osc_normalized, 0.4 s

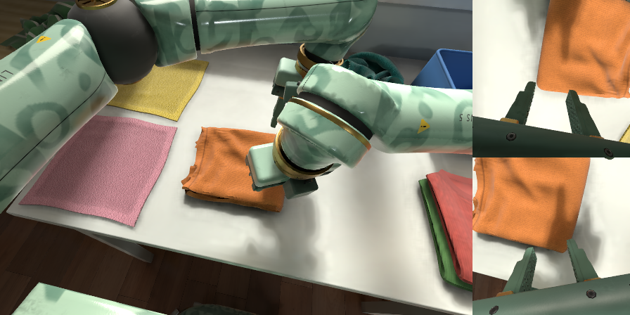R 402 -14 96, 18 13 -98, 44 -90 -3, 44. L 541 -27 88, -11 15 -98, 1 99 15, 44. Base. Head 12 57. Camera 215 14 448, 53 11 -84, 20 -98 0

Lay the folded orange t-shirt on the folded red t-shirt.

[0.009, -0.067, -0.026, 0.074, 0.018, -0.313, 0.20, -0.007, -0.031, -0.065, 0.009, -0.005, 0.000, 0.20, 0.000, 0.000, 0.000, 0.000, 0.000]
